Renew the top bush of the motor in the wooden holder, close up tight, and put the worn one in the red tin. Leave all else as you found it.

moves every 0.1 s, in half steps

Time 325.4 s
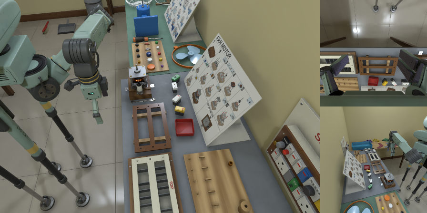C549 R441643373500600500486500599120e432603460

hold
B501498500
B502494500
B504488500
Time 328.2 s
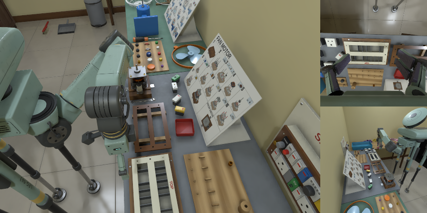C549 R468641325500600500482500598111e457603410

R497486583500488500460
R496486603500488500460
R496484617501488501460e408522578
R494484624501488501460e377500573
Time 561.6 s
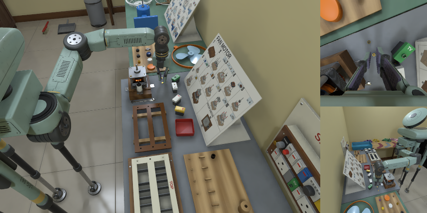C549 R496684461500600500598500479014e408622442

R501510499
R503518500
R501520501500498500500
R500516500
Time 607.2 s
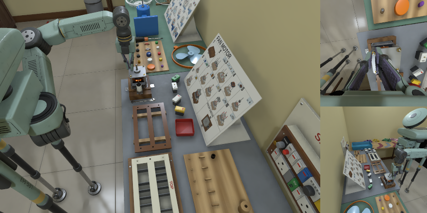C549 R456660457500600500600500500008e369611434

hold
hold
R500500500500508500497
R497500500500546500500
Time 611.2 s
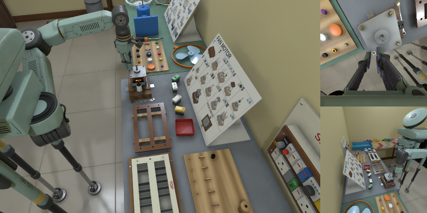C549 R455660459500600500482500402014e369611434

R500500494500390500500e500500500
R503500494500388500500e500508503
R503500494500390500500e500500500
R504500496500390500500e503504503
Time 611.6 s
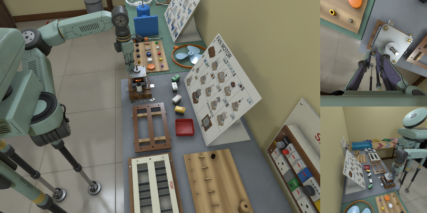C549 R455660458500600500561500420014e368612434

R504500496500388500500
R506500497500388500500e504502502
R504500499500396500492e504502502
R503500500500434500500
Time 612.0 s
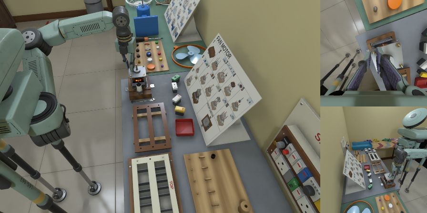C549 R456660457500600500599500490012e369612434

R500500500
hold
R500500500500500500500
R500500500500500500497
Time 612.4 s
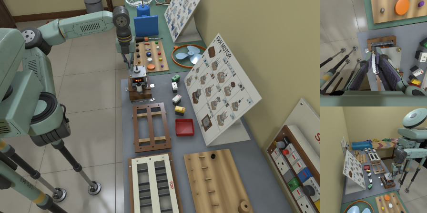C549 R456660457500600500600500500007e369611434

hold
hold
R499500501500546500500
R496500501500594500500
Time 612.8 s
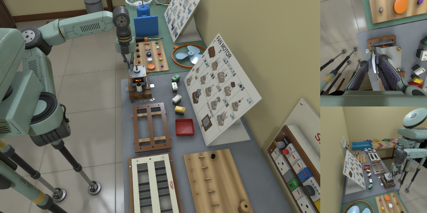C549 R456660457500600500600500496007e369612435

R496500501500610500500
R496500504500610500500
R497500506500612500500e501518507
R498500504500610500500e499504501
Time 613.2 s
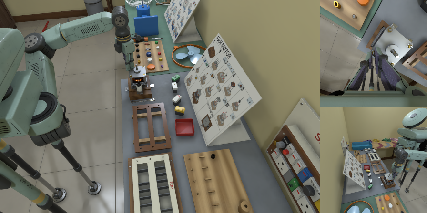C549 R455660458500600500556500417007e369618437

R500500506500610500500
R500500506500612500500e503500500
R503500506500610500500e501496499
R503500506500612500500e506504503
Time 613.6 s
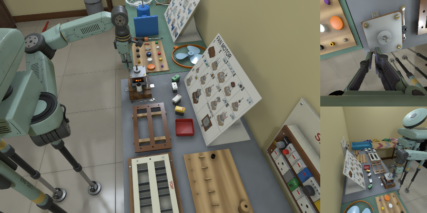C549 R454660459500600500477500403007e369619437

R504500504500612500500e503496500
R506500503500614500500
R506500503500612500500e504500502
R507500502500612500500e506494500
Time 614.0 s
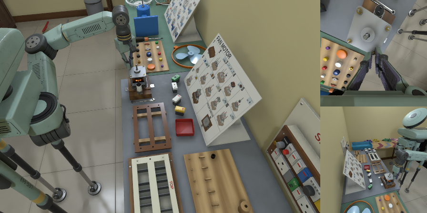C549 R455660460500600500412500452007e370619438

R506500500500610500500
R507500499500614500500e507498502
R506500497500612500500e504494499
R506500497500610500500
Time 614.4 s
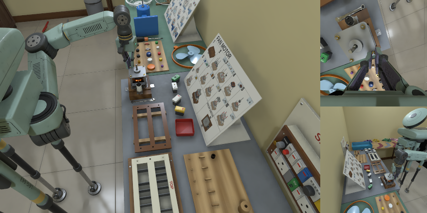C549 R456660460500600501406500534007e371619438

R506500495499610501500e504500502
R504500496499604501507e501494499
R502500496500564500500
R501502499500524500500
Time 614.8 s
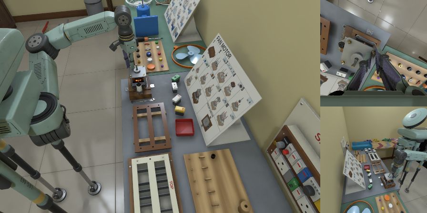C549 R457660460500600500449500586014e372620438

R500502500
R500500500500492500500
R497498503500452500500
R496498504500412500500
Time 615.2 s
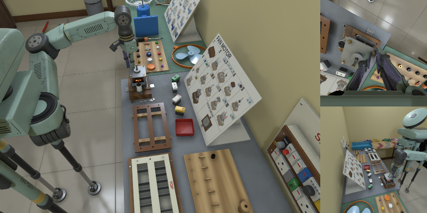C549 R457660460500600500438500579014e372619438

R496500504500392500500e492464485
R494500503500390500500
R493498501500388500500
R494500500500388500500e493494495
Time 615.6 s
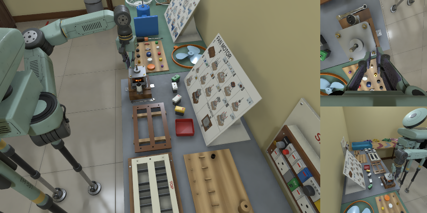C549 R456660460499600500400499508014e371611435

R496500498501390499500
R496500498501388499500e493502498
R494498497500390500500e494506500
R494502497499396499492e494504500
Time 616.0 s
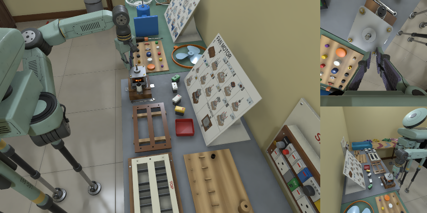C549 R455660460500600500428500431014e369612434

R497500497500436500500
hold
R500500500500498500500
hold
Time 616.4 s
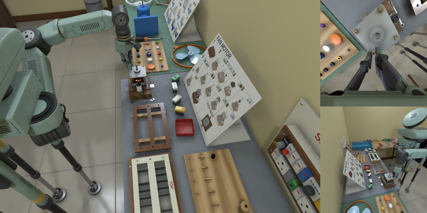C549 R455660460500600500450500413008e369611434

hold
R500500500500508500497
R501500501500546500500
R504500504500588500500
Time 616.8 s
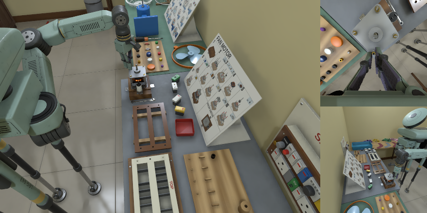C549 R455660460500600500438500421007e369613435

R506500503500608500500
R506500503500610500500
R507500502500610500500
R506500500500612500500e506504503
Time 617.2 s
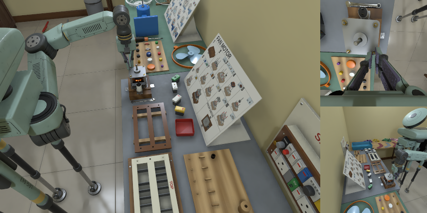C549 R456660460500600500400500493007e371620438

R507500499500610500500
R506500497500610500500e506496500
R506500497499610499500e500492497
R504500496499604499507
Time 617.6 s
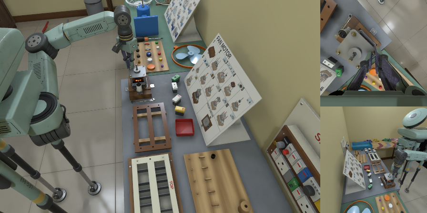C549 R457660460500600500428500569007e372619438

R503500497500564500500
R501500499500522500500
hold
hold
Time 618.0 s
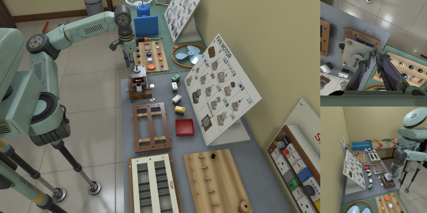C549 R457660460500600500450500587014e372620439

R494500497
R490500495500492500500
R493500495500452500500
R497500497500408500500
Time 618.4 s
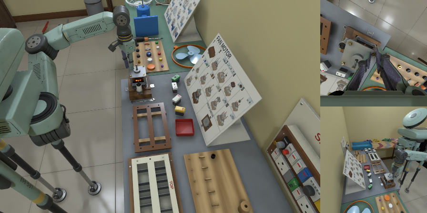C549 R456660459500600500437500578014e371620438

R500500500500388500500e495462486
R500500500500384500500
R499500501500382500500
R500500500500384500500e497488494
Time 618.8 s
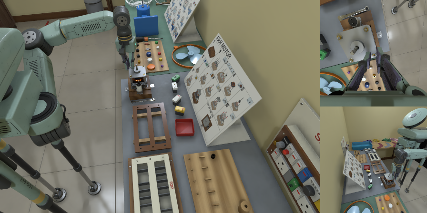C549 R456660459500600500400500503014e370612435

R500498500500384500500e500494497
R501500501500382500500e500506503
R500500500500382500500
R501500499500392500500e500508503
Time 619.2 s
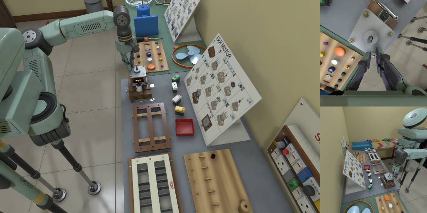C549 R456660459500600500434499425014e370611434

R506500497500432500500e505518509
R510504496500478500486
hold
R503502497
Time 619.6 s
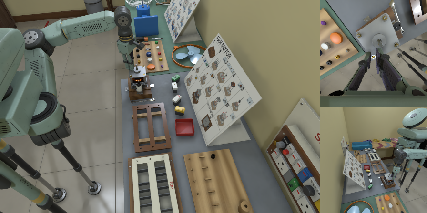C549 R457660458500600500459500409011e371613436

R500502500500500500500
hold
hold
hold
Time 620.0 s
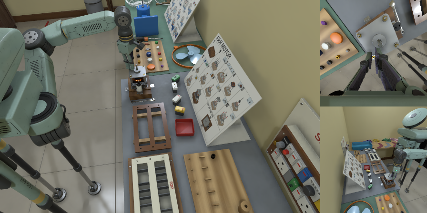C549 R457660458500600500460500409007e371613436

hold
hold
hold
R500502497500540500500
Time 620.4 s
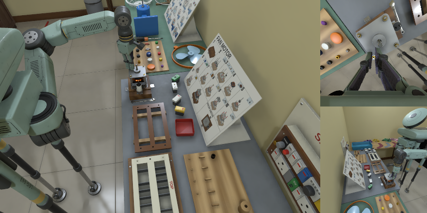C549 R457660458500600500460500409007e371613436

R499502496500578500500
R497502497500594500500
R497502497499590499500
R499502499499562499500
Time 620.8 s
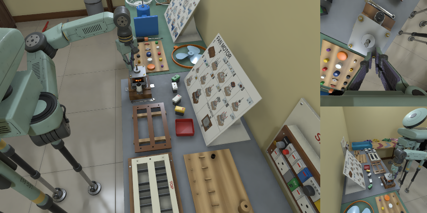C549 R457660457500600500415500448007e371618437

R501500501500486500500
hold
hold
R500500500
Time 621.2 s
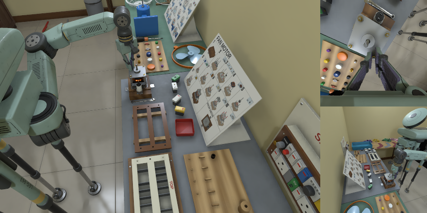C549 R457660458500600500418500443007e371618437

hold
R500500500500504500500
R500502500500516500500
R499502499500530500500
R499502499500536500500
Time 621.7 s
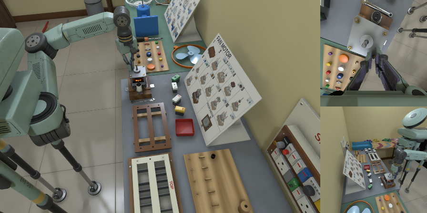C549 R457660457500600500412500453007e371619438

R499502499500538500500
R499502499500538500500e497494497
R499502499500536500510e495480491
R500502500500522500507
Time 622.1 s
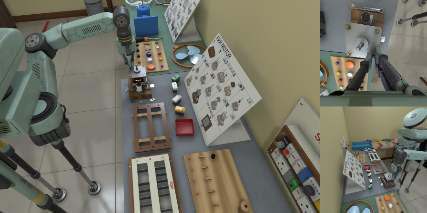C549 R456660457500600500402500478008e370618437

hold
hold
hold
hold
R500486500500500500512
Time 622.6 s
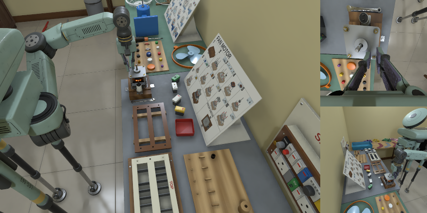C549 R456660457500600500402500481014e370618437

R501470499500502500500
R503454494500506500500
R511442485500510500500
R530434462500518500500
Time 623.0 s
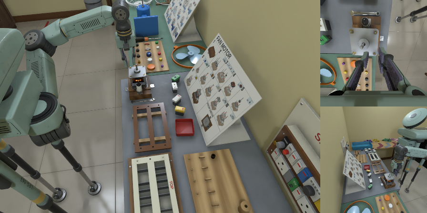C549 R457651456500600500401500486026e372614436

R551432440500524500500
R565446420500528500500
R578462405500530500500e579490512
R583480398500530500500e590498513
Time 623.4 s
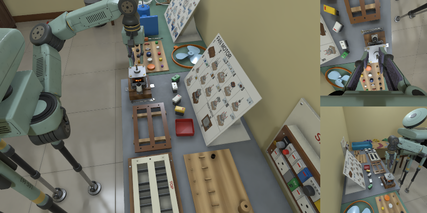C549 R471639439500600501400500506026e386608437

R583492398499528501500e590492504
R583498398500528500500
R583504398500526500500
R586512395499526499500
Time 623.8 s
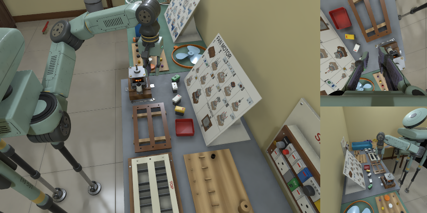C549 R489638416499600501404499527026e406606436

R584516397499526499500
R581520399499526499500
R581526399499526499500
R583532401499526499500
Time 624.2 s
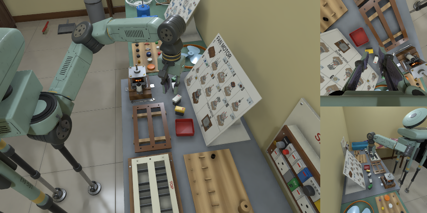C549 R507643394499600500411499545026e429606431

R583536401499526499500
R581540402499526499500
R583546404500526497500e593516442
R580552406500526497500
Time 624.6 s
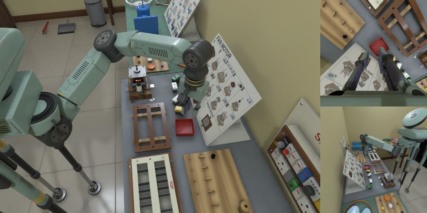C549 R525651372499600500422499562026e451609419

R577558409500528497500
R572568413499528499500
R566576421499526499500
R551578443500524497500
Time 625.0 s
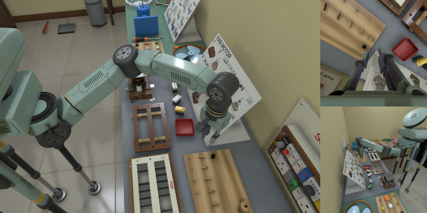C549 R540665352499600500436499577026e468617404

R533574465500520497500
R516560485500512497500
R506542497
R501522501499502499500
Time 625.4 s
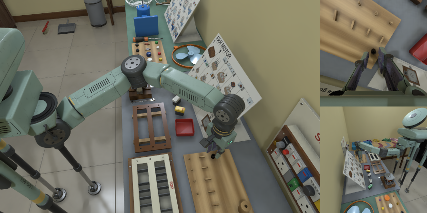C549 R544678347500600501444499583026e473624401

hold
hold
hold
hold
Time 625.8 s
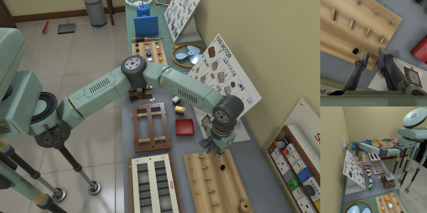C549 R544679347500600500445500583026e473624401

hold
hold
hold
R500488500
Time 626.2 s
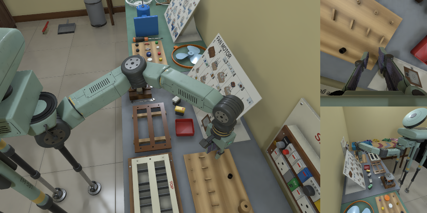C549 R544679347500600500445500583026e473624402

R501478499
R506474489
R514478477
R526488457
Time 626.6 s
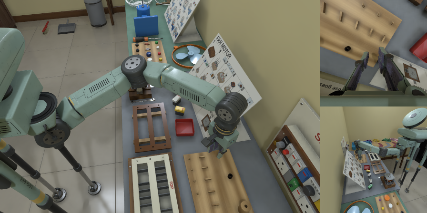C549 R546674345500600500445500583026e474622398

R535498444500498500500
R534510445
R528520456
R518524473
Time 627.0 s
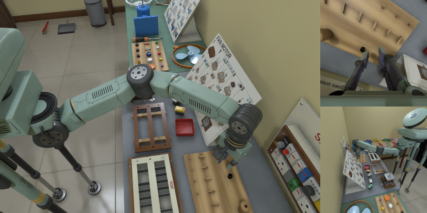C549 R553675334499600500444500583026e480624386

R508524490
R500514500
hold
hold
